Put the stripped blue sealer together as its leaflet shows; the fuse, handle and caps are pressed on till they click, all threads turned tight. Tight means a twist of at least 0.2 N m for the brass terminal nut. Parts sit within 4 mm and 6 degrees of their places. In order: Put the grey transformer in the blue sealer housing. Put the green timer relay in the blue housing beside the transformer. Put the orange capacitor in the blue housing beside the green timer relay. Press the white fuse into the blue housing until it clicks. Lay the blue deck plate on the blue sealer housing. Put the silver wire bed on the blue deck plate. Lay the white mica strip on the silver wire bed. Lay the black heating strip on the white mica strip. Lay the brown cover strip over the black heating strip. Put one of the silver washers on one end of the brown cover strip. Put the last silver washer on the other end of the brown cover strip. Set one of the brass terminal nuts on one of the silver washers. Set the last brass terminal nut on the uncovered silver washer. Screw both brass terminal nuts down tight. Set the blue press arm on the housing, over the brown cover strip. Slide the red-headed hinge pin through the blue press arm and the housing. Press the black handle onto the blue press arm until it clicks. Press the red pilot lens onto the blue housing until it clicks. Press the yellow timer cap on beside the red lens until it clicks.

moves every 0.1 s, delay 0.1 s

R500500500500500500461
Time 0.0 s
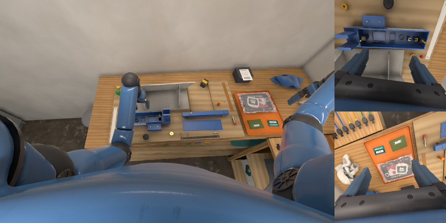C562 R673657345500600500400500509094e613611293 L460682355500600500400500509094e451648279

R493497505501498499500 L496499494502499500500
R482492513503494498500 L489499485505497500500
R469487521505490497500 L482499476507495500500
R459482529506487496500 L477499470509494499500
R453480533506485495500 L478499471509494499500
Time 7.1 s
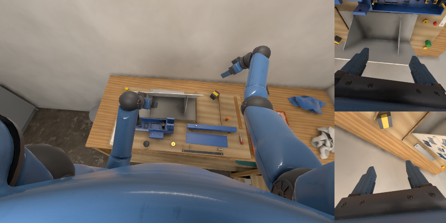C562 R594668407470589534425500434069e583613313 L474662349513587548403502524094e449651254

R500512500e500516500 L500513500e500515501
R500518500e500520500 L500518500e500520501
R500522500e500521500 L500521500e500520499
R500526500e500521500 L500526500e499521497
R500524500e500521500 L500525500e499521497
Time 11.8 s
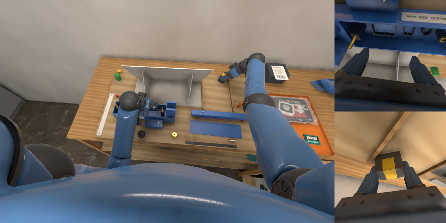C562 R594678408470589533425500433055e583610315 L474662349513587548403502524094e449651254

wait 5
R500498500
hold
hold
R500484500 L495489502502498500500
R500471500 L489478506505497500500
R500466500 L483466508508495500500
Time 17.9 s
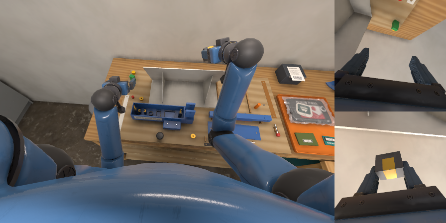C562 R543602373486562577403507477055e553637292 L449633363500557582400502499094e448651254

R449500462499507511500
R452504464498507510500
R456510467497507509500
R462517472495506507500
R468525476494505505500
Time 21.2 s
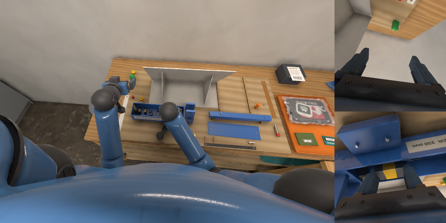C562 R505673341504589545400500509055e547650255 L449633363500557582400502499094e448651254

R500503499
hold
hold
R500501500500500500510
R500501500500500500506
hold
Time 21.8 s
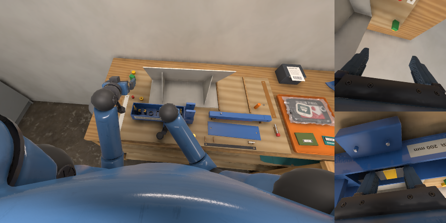C562 R505675341504589545400500509055e547650255 L449633363500557582400502499094e448651254

hold
hold
hold
hold
hold
R500487500 L499501512493502503460
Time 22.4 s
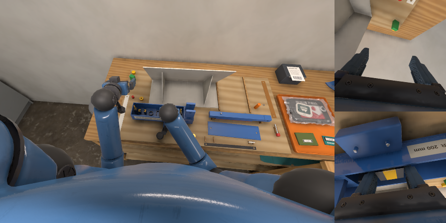C562 R505676341504589545400500509061e547650255 L449633363500557582400502499094e448651254

R501473500501500500500 L498504525485505506460
R502462502505500502500 L498507537478508508460
R503456503509500505500 L497510543474510509500
R509456502510501506500 L497514544472511509500
R516460500509503505500 L497521542473512507460
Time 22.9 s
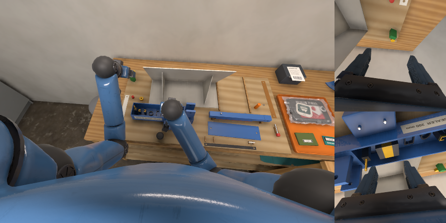C562 R506657341499585553401494509061e546650256 L447638380500583556401491514077e448646285

R523468499508506505500 L498526537476512505500
R527478499506507505500 L498531532479510504500
R530484499504508504500 L498532529481509503500
R532490498503509503500 L498530525484508502500
R533495498502509503500 L498528521487507501500
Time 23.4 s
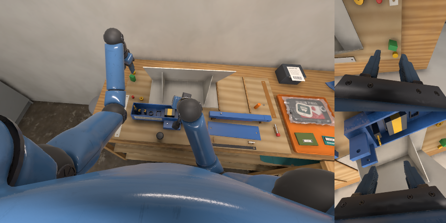C562 R520643341499578563403484519061e550651253 L446653399500599516407494537044e447628314

R535497498501509503500 L499528519489506501500
R544500496501512504500 L499527513492505501500
R555503495501515505500 L500525507496503500500
R559507495500516505500 L500516503
R559510494498516506500
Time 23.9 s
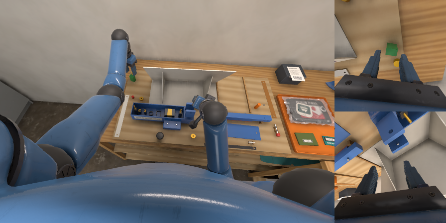C562 R545644339507577564412475540061e555651245 L445667406500600499411501545044e447614327

R558514494497516506500
R557517494497516505500
R557520494496516505500
R556522495495516506500
R553522495495516505500
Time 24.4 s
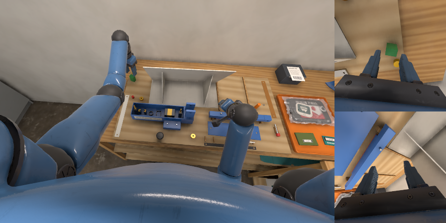C562 R576653336516582555431469566061e555651239 L445667407500600500411500545044e447614327

R550520495495515504500
R539516496496511503500
R527511497497508502500
R514506498 L500500499
hold
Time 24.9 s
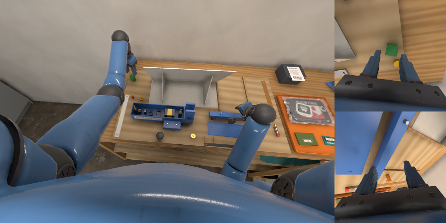C562 R597662333521587545449470581061e556651244 L445667407500600500411500545044e447614327

hold
hold
hold
hold
R500500501 L500499501
hold
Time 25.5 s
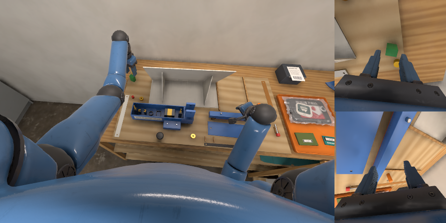C562 R598662333521587545449470581061e556651245 L445668407500600500411500545044e447614327

hold
hold
L498508500500498500500
L497516500499495500500
L497517500
R500500500500501500500 L498515500500498500500
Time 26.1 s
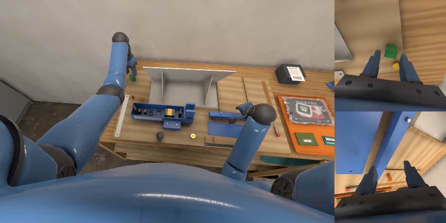C562 R598662334521587545449470581061e556651245 L445671407500600499409500542044e447613327

L500514499
R500500500 L500512499
L500507500
L500502500
L500500500
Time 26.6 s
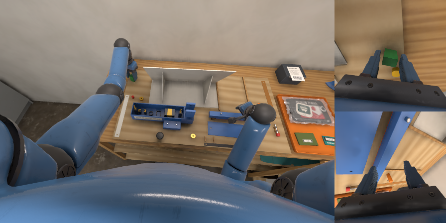C562 R598662334522587545450470581061e556651245 L444678407500600499409500540044e446613328

L500500500500500500460
L500499500500500500460
L500499500500500500460
hold
L500500500500500500461
hold
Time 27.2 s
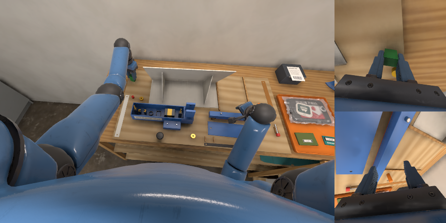C562 R598662334522587545450470581061e556651245 L444678407500600499409500540029e446612328

hold
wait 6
L500494500
L500488500
L500487500
L500489499
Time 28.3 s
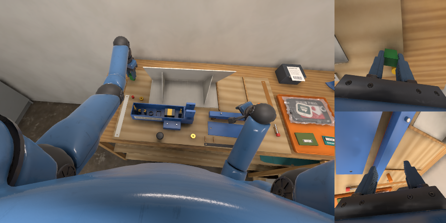C562 R598662334522587545450470581061e556651245 L444675407500600499409500540029e446613327

L500493499
hold
L500499500
hold
R500499500
R500496500e500496500 L500496500e500497499
R500489500e500489500 L500489500e500491499
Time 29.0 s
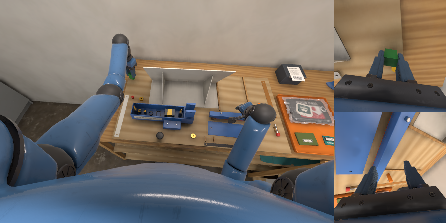C562 R598662334522587545450470581061e556651245 L444673407500600499409500540029e446613327

R500482499e500483500 L500482500e500484499
R500477499e501480501 L500477499e500481499
R500475500e501479502 L500475499e500480499
R500477500e501479501 L500476500e500480500
R500480500e500480500 L500479500e500480500
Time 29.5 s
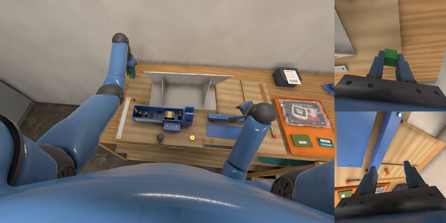C562 R598660334522587545450470581061e557651246 L444671407500600499409500540029e446613327

R500481500e500480499 L500481500e500481500
R500481500e500480499 L500481500e500481499
R500480499e500480499 L500480500e500481499
R500480499e500480499 L500480500e500481499
R500481499e500480499 L500481500e500481499
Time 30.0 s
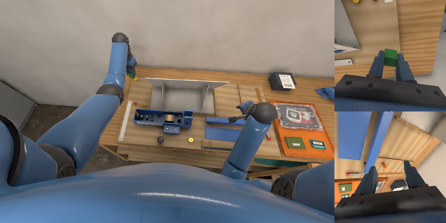C562 R598660334522587545450470581061e557651246 L444671407500600499409500540029e446613327

R500481500e500480499 L500481500e500481499
R500485500e499480497 L500484500e500481499
R500491500e498485496 L500491500e500486499
hold
hold
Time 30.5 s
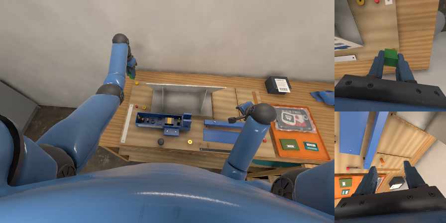C562 R598662334522587545450470581061e556651245 L444673407500600499409500540029e446613327

hold
hold
hold
L504499487502504500500
L508499474503507500500
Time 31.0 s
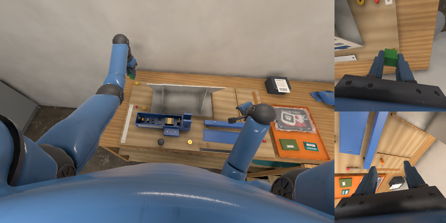C562 R598662334522587545450470581061e556651245 L444673407500600499409500540029e446613327

L511500463504510500500
L513499457504512500500
L515500451505514500500
L517499446505515500500
L518500442506516501500
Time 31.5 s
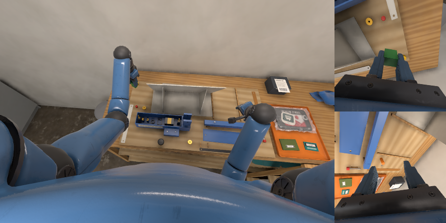C562 R598662334522587545450470581061e556651245 L450672387501600508418496558029e449635305

L518500442506516501500
L519501443505517501500
L520502445505518502500
L523508452503519503500
L528515462500522504500
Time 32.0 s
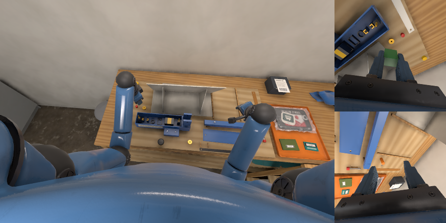C562 R598662334522587545450470581061e556651245 L461673356502598519440486579029e451649273

L533523473497525504500
L538530483494528504500
L541534491492529504500
L540535496491528504500
L531531497492522503500
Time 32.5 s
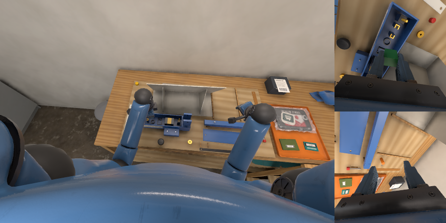C562 R598662334522587545450470581061e556651245 L479686343502599511486490598029e452651264

L518524498493513502500
L507514498495506501500
L502505499
hold
hold
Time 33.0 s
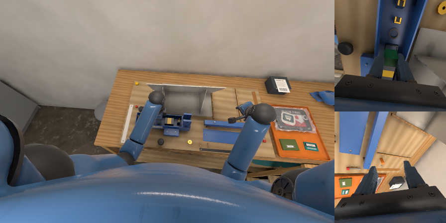C562 R598662334522587545450470581061e556651245 L489698341500600500509500600029e456650270

L499500500
L499507501
L499514502
L499513501
L499510500501499499500
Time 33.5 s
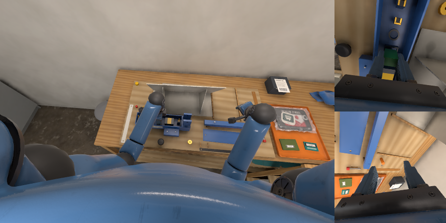C562 R598662334521587545450470581061e556651245 L488701342500600499509501600029e456650270

L499509500
L500509499500500500500
L500507499
hold
L499505500
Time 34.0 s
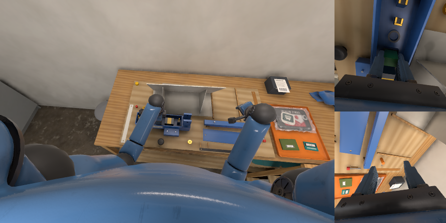C562 R598662334522587545450470581061e556651246 L488705343500600501508499600029e455650270

hold
hold
L499506500
L499508500
L499510500
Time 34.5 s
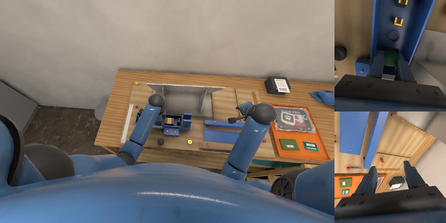C562 R598662334521587545450470581061e556651245 L488705343500600500508500600029e455650270

L499511500
L499512499
L499511499
L499506500
L499502500
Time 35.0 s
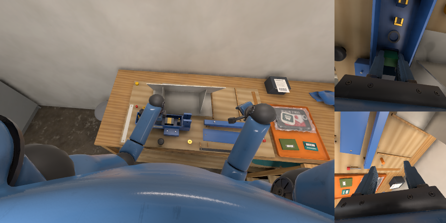C562 R598662334522587545450470581061e556652246 L488706343500600500508500600029e456650271

L499501500
hold
hold
L499501500500500500510
L499501500500500500507
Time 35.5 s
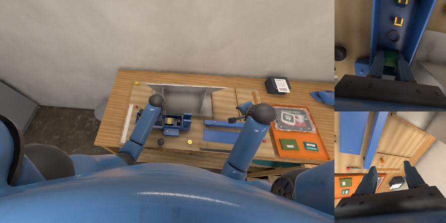C562 R598662334521587545450470581061e556651245 L488705342500600500508500600029e455650269

hold
hold
hold
hold
hold
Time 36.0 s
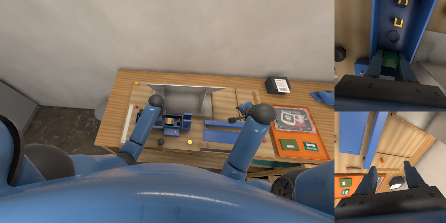C562 R598662334522587545450470581061e556651245 L488706342500600500508500600036e456650269

hold
R511501506496500502471 L500486500
R523503513492501504500 L499472500
R533507519488501506500 L492468503500497500500
R539513522485501508500 L481470505500494500500
R540520522485502508500 L463477506500489500500
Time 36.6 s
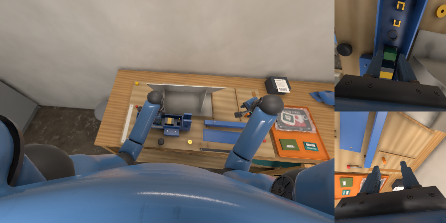C562 R607663339517592535452477584039e564650258 L487696343500600500507500600036e456650270

R538528521486502507500 L447485506499484501500
R534536518487502506500 L439491503499482501500
R530542517489502505500 L437495500500481500500
R527544515490501504500 L439499495500481500500
R524542513492501503500 L440502491500481501500
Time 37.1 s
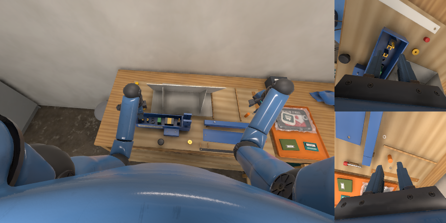C562 R627681350504600509457493590032e581640280 L459688345501600500478500598036e450650268

R515535508495501502500 L443504488500482501500
R507527503 L447507486500483501500
R502515500500500500500 L457507487500486501500
L470506489500490501500
R499500500 L484504494500495501500
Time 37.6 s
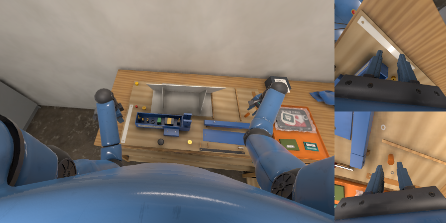C562 R634697354500600500458500591032e588632289 L430690339501600500448500585036e446651263

L495501498500498501500
hold
hold
R499508501
R498515501
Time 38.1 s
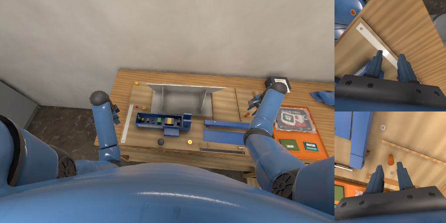C562 R634698354500600500458500591032e588632289 L426691337500600500444500583036e446651262

R498517500
R499516500
R500515500
R500513500
R500507500 L500500500
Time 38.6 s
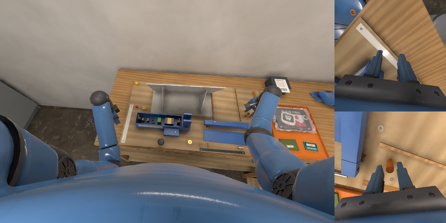C562 R634706354500600500458500591032e589631290 L426691337500600500444500583036e446651262

hold
hold
R500499499500500500468
hold
R500500500
hold
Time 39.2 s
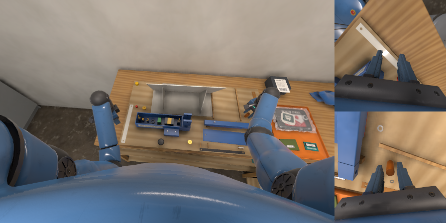C562 R634708354500600500458500591032e589631290 L426691337500600500444500583036e446651262

hold
hold
hold
hold
R500487500500500499500
R499474500502499498500
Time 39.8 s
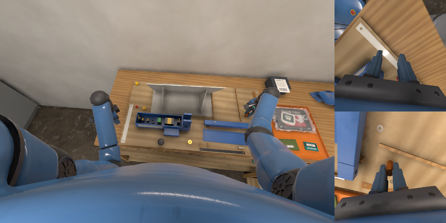C562 R633708354500600500458500591016e589631290 L426691337500600500444500583036e446651262

R491469499504498497500
R479471496506496497500
R462476491506493498500
R448481487504490500500
R442483486503489500500
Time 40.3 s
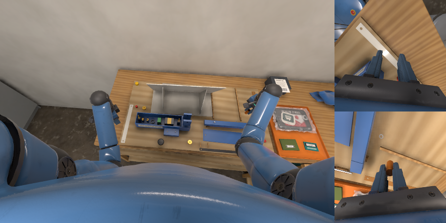C562 R624694353504600509452495588016e579640280 L426691337500600500444500583036e446651262

R441483486503489500500
R441484485503489500500
R441484485503489500500
R441484486503488500500
R441484486503488500500
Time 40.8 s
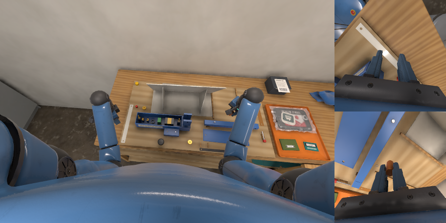C562 R593684345503599516435490576016e564649264 L426691337500600500444500583036e446651262

R441485488503489500500
R440486490502489500500
R440488492502488500500
R439490494502488500500
R438492497501488501500
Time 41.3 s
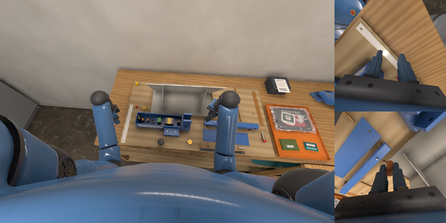C562 R561676339501598521420488559016e556651254 L426691337500600500444500583036e446651262

R438494499500488501500
R438497502500488501500
R437498504500488501500
R437499506500487501500
R436500507500487502500
